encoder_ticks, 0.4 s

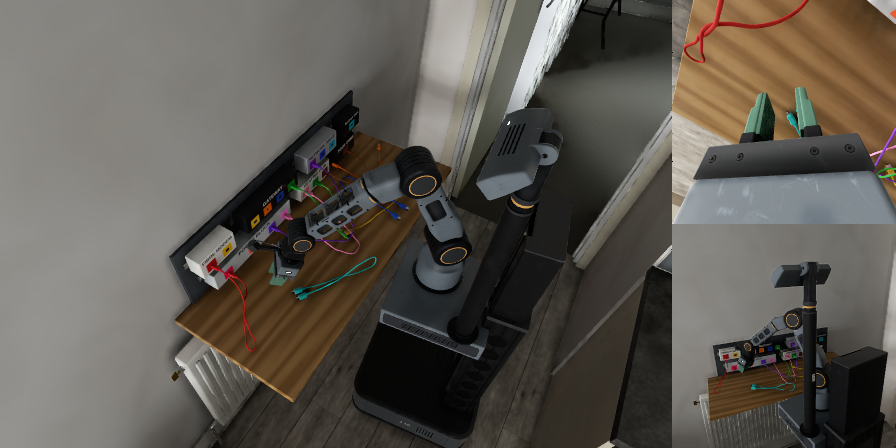R joints -33 18 110 0 27 1, 479 273 1030, 36 23 -90, 54 -84 0, 29. Torso joints 528. Base. Camera 33 859 2099, 26 -59 -76, -91 -40 0
1671,2253,3299,2044,2352,2059,29,528,0,0,2048

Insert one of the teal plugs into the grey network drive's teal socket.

1712,2223,3440,2350,2281,1548,29,528,0,0,2048
